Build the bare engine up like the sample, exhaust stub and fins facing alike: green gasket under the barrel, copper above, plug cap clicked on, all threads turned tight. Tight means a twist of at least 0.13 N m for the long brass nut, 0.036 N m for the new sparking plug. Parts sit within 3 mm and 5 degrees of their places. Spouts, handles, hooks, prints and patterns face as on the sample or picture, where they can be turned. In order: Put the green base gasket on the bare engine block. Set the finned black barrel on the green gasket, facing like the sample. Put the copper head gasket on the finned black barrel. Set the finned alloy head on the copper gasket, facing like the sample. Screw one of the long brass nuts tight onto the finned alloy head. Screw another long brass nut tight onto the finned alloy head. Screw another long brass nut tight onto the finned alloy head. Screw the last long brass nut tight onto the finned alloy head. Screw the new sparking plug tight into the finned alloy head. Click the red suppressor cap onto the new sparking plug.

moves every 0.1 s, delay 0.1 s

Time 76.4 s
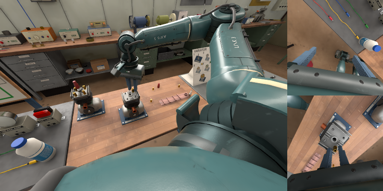C545 R487578343501600499402502521020e560510342 L366557238500600500563499578110e381522167 E460545

R500500500500444501500
R500500500500444500500
R500500500500444500500
R500500500500444500500e500504501
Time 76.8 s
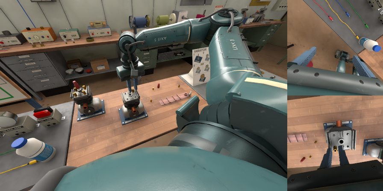C545 R487578344501600499417501444020e560512343 L366557238500600500563499578110e381522167 E460545

R500500500500444500500
R500500500500444500500e500501500
R500500500499444500500
R500500500499444500500
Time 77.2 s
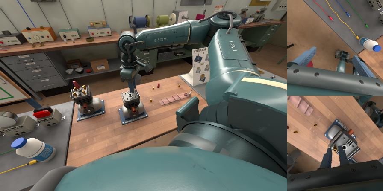C545 R487578343501600499483500401020e561514343 L366557238500600500563499578110e381522167 E460545

R500500500500444500500
R500500500500445501500e501502500
R500500500500444501500
R500500500500444500500
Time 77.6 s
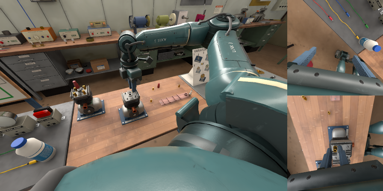C545 R487578344501600499559499419020e561515343 L366557238500600500563499578110e381522167 E460545

R500500500500443500500
R500500500500444500500e500500500
R500500500500444500500
R500500500500444500500
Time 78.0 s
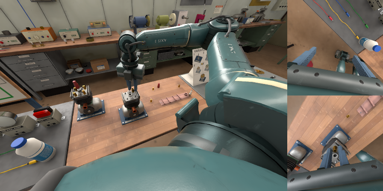C545 R487578344501600499599499487020e561517343 L366556238500600500563499578110e381522167 E460545

R500500500499444500500
R500500500499444500500e499503501
R500500500500444500500
R500500500500443500500
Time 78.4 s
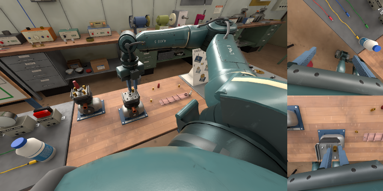C545 R487578344501600499578500562020e561518344 L366557238500600500563499578110e381522167 E460545

R500501500500445500500e501500500
R500500500500456500500
R500500499500468500500
R500500500500482500500
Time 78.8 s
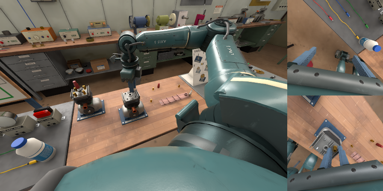C545 R487578344501600499520500598020e561518344 L366557238500600500563499578110e381522167 E460545

hold
hold
R500500500500500500494
hold
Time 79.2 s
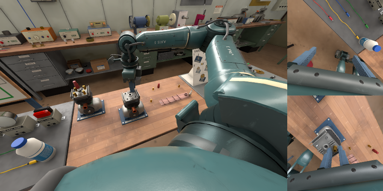C545 R487578344501600499509501600020e561519344 L366557238500600500563499578110e381522167 E460545

R500500500500500500494
hold
R500500500500500500497
hold
R500500500500502500497
R500500500500512500500
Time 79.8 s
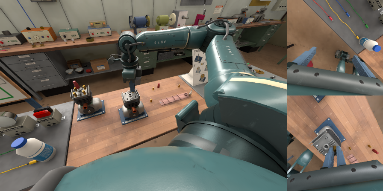C545 R487578343501600499509501600010e561519344 L366557238500600500563499578110e381522167 E460545

R500500500500523500500
R500500500500538500500
R500500500500549500500e501496499
R500500500500555500500
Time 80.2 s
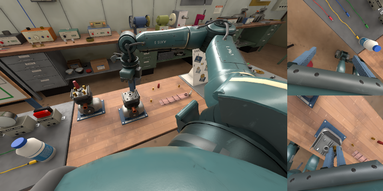C545 R487578343501600499539500592010e561519344 L366557238500600500563499578110e381522167 E460545

R500500500500556500500
R500500500500556500500
R500500500500556499500e499494499
R500500500500556499500
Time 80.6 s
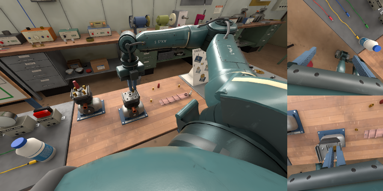C545 R487578343501600499593500537010e561518344 L366557238500600500563499578110e381522167 E460545

R500500500500556499500
R500500500500556500500
R500500500501556500500
R500500500501556499500e500494499
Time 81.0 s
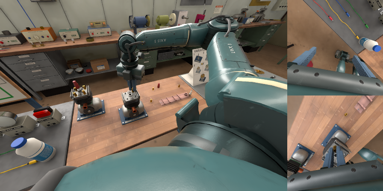C545 R487578343501600499591499458010e561516344 L366557238500600500563499578110e381522167 E460545

R500500500500557499500
R500500500500556500500
R501500500500556500500e501496499
R501500500500556500500
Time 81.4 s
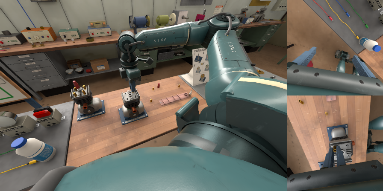C545 R487578343501600499533499405010e561515343 L366557238500600500563499578110e381522167 E460545

R500500500500556500500
R500500500500556500497
R500500500500556499500e499495499
R500500500500555499500
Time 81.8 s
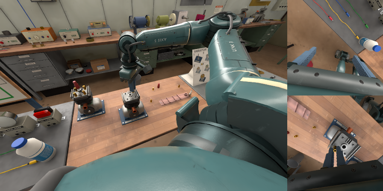C545 R487578343501600499454499411009e561514343 L366557238500600500563499578110e381522167 E460545

R500500500500556499500
R500500500500556500500e499494498
R500500500501556500500
R500500500501556499500
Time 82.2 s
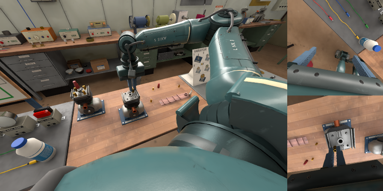C545 R487578343501600499404500471009e560512342 L366557238500600500563499578110e381522167 E460545

R500500500500556499500
R500500500500555500500e499493498
R500500500500555500500
R500500500500557500500
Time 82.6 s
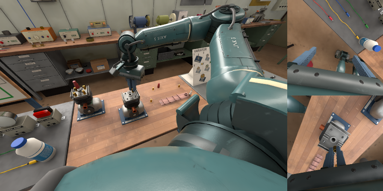C545 R487578343501600499412501548009e560510342 L366557238500600500563499578110e381522167 E460545

R500500500500555499500
R500500500500545499500
R500500500500532500500e499494498
R500500500500518500500
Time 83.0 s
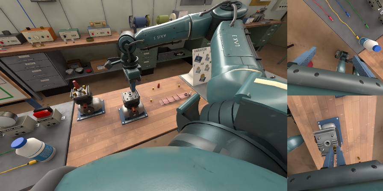C545 R487578343501600499469501595009e559508341 L366557238500600500563499578110e381522167 E460545

hold
hold
hold
R500500500500498500511
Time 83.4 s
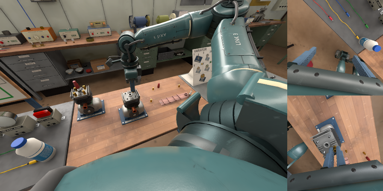C545 R487578343501600499484501599009e559507341 L366557238500600500563499578110e381522167 E460545

R500500500500494500500
R500500500500486500500
R501500500500476500500
R500500500500462500500
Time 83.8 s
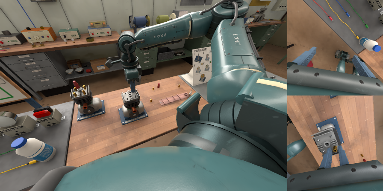C545 R487578343501600499471501596020e559507341 L366557238500600500563499578110e381522167 E460545

R500500500500451500500
R500500500500446500500e501503501
R500500500500445500500
R500500500500444501500
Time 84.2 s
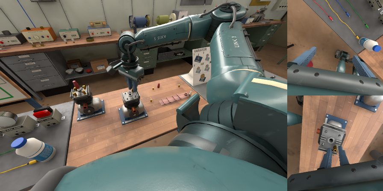C545 R487578343501600499416501554020e560509342 L366557238500600500563499578110e381522167 E460545

R500500500499445500500
R500500500499444500500e500503501
R499500500500444500500
R500500500500444501500
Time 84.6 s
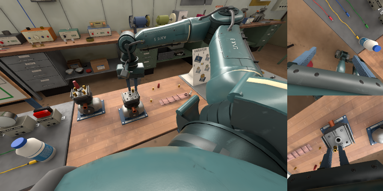C545 R487578343501600499402501478020e560511342 L366557238500600500563499578110e381522167 E460545

R501500500500444500500
R500500500500444500500e501503501
R500500500500444500500
R500500500500444500500
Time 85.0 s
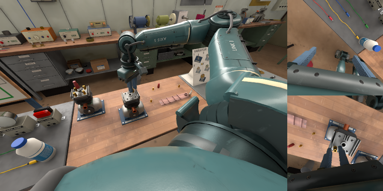C545 R487578343501600499448500414020e560513343 L366557238500600500563499578110e381522167 E460545

R500500500499445500500e501504501
R500500500499445501500
R500500500500444501500e501502500
R500500500500445500500
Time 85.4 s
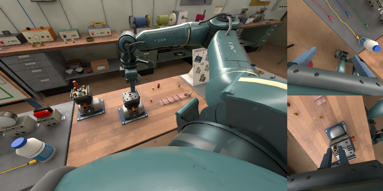C545 R487578343501600499525499403020e561515343 L366557238500600500563499578110e381522167 E460545

R499500500500444500500
R500500500500444500500e500501500
R501500500500445500500
R500500500500444500500
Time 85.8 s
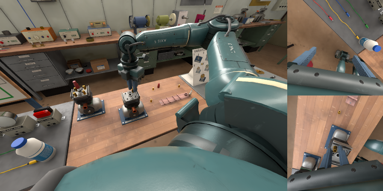C545 R487578343501600499587499450020e561516343 L366557238500600500563500578110e381522167 E460545

R500501500499444500500
R500500501499444500500e499503501
R500500500500445500500
R500500500500444501500
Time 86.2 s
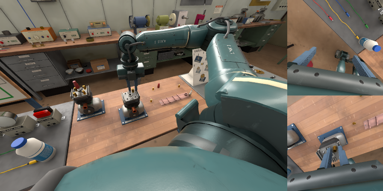C545 R487578344501600499596499527020e561518344 L366557238500600500563499578110e381522167 E460545

R500500500500444500500e502501500
R500500500500444500500
R499499500500447500500
R500500500499456500500
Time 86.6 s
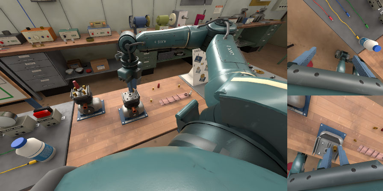C545 R487578343501600499547500588020e561518344 L366557238500600500563499578110e381522167 E460545

R500500500500467500500
R500501500500482500500
R500500500500494500500
hold
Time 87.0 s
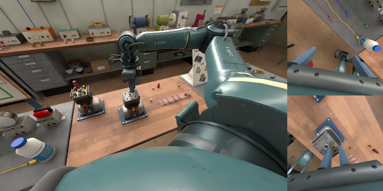C545 R487578344501600499509501600020e561520344 L366557238500600500563499578110e381522167 E460545

R500500500500500500494
hold
R500500500500500500494
R500500500500500500495
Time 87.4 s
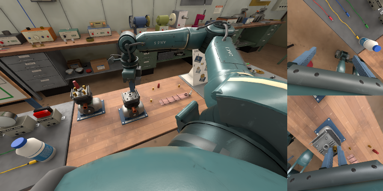C545 R487578344501600499509501600012e561520344 L366557238500600500563499578110e381522167 E460545

R500500500500500500496
hold
R500500500500502500497
R500500500500512500500e500495499
R500500500500524500500
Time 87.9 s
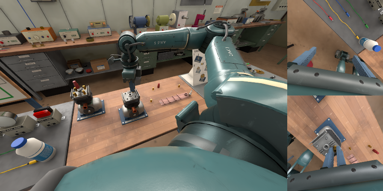C545 R487578343501600499510501600010e561520344 L366557238500600500563499578110e381522167 E460545

R500500500500538500500
R500500500500550500500
R500500500500555500500
R500500500500557499500e501494499
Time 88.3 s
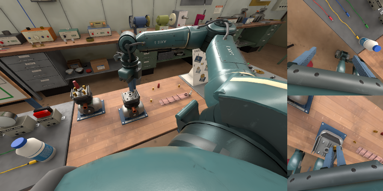C545 R487578343501600499557500582010e561519344 L366557238500600500563499578110e381522167 E460545

R500500500500557499500
R500500500500557499500
R500500500501557500500
R500500500501557499500e500497500
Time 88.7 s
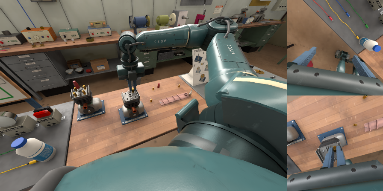C545 R487578344501600499599499515010e561517344 L366557238500600500563499578110e381522167 E460545

R500500500500557499500
R500500500500557500500e499495499
R500500500500557500500
R500500500500557500500
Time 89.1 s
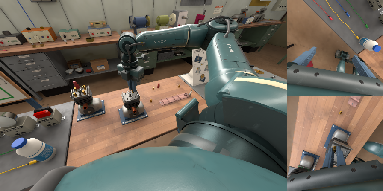C545 R487579343501600499579499438010e561516344 L366557238500600500563499578110e381522167 E460545

R500500500500557500500e500496499
R500500500500557500500
R500500500500557499500
R500500500500555499500e499495499
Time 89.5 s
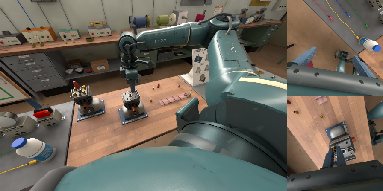C545 R487579344501600499509499400010e561515343 L366557238500600500563499578110e381522167 E460545

R500500500500546500500
R500500500500533500500
R500500500500518500500
hold
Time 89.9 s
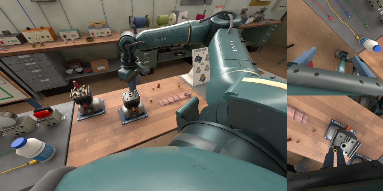C545 R487578343501600499446499416010e561514343 L366557238500600500563499578110e381522167 E460545

hold
hold
R500500500500513500500
R500500500500527500500
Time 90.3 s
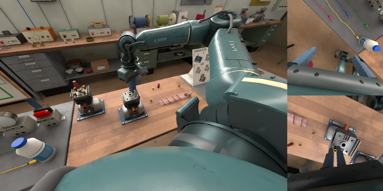C545 R487578343501600499441499419010e561514343 L366557238500600500563499578110e381522167 E460545

R500500500500534499500e499495499
R500500500500532499500
R500500500501520500500
R500500500500508500500
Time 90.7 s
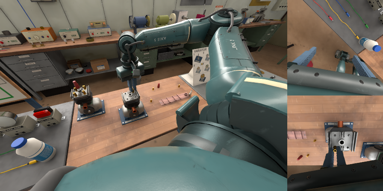C545 R487578343501600499413500450010e560512343 L366557238500600500563499578110e381522167 E460545

hold
hold
R500500500500510500500
R500500500501521500500
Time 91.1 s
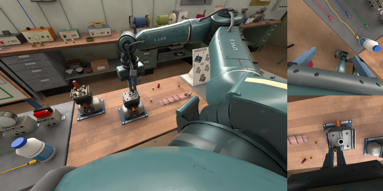C545 R487578343501600499410500456010e560512343 L366557238500600500563499578110e381522167 E460545

R500500500501535500500
R500500500500545500500e499493498
R500500500500550500500
R500500500500551499500
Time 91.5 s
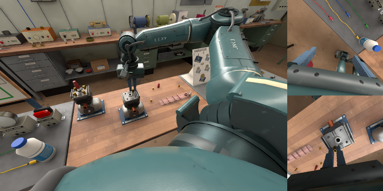C545 R487578343501600499400501500010e560511342 L366557238500600500563499578110e381522167 E460545

R500500500500551499500
R500500500500551500500
R500500500500551500500e499494498
R500500500500549500500
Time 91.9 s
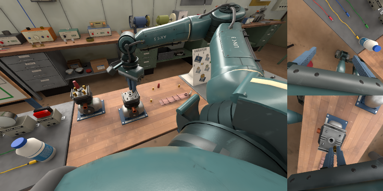C545 R487578343501600499426501567010e560510342 L366557238500600500563499578110e381522167 E460545

R500500500500541499500
R500500500500531500500
R501500500500517500500
hold
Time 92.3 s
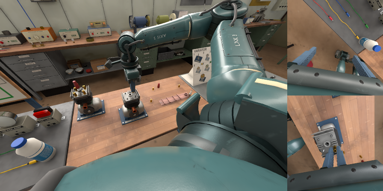C545 R487578343501600499474501597011e559508341 L366557238500600500563499578110e381522167 E460545

hold
R500500500500499500510
R500500500500495500500
R500500500500486500500
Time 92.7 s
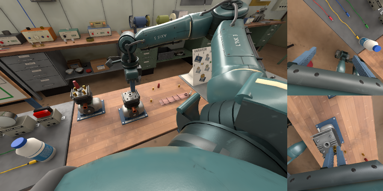C545 R487578343501600499479501598013e560508341 L366557238500600500563499578110e381522167 E460545

R500500500500475500500
R500500500500461500500e500502501
R500500500500449500500
R500500500500444500500
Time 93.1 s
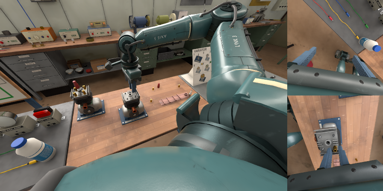C545 R487578343501600499447501585020e560509342 L366557238500600500563499578110e381522167 E460545

R500500500500443500500e501504501
R500500500500443500500
R500500500500442500500
R500500500500442500500
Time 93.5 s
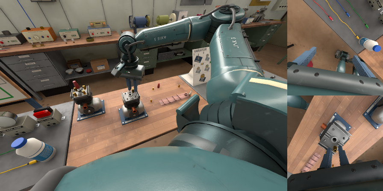C545 R487578343501600499402501520020e560511342 L366557238500600500563499578110e381522167 E460545

R500500500499445500500e501503501
R500500500500455500500
R500500500500467500500
R500500500500481500500
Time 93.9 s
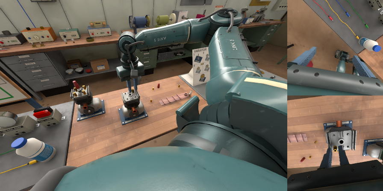C545 R487578343501600499415501447020e560512343 L366557238500600500563499578110e381522167 E460545

hold
hold
R500500500500500500494
hold
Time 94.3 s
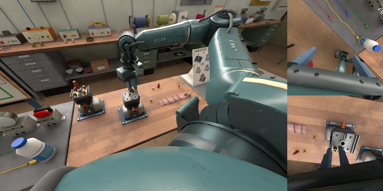C545 R487578343501600499425501433020e560513343 L366557238500600500563499578110e381522167 E460545

R500500500500500500494
R500500500500501500495
hold
R500500500500500500497
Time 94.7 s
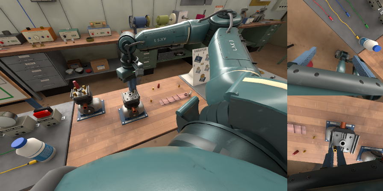C545 R487579343501600499425501434011e560513343 L366557238500600500563499578110e381522167 E460545

hold
R500500500500500500497
R500500500500502500500
R500500500500513500497
R500500500500526500500
R500500500500533500500e500496499
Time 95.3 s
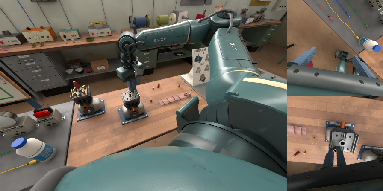C545 R487579343501600499421501439010e560513343 L366557238500600500563499578110e381522167 E460545

R500500500500532500497
R500500500500520500500
R500500500500509500500
R500500500500502500497
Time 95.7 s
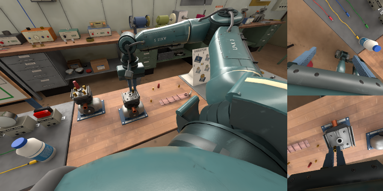C545 R487579343501600499403501475009e560512343 L366557238500600500563499578110e381522167 E460545

hold
R500500500500502500500
R500500500500512500500
R500500500500524500500
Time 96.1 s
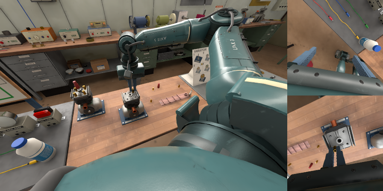C545 R487579343501600499403501477009e560512343 L366557238500600500563499578110e381522167 E460545

R500500500500538500500e499494498
R500500500500550500500
R500500500500556499500
R500500501500558499504
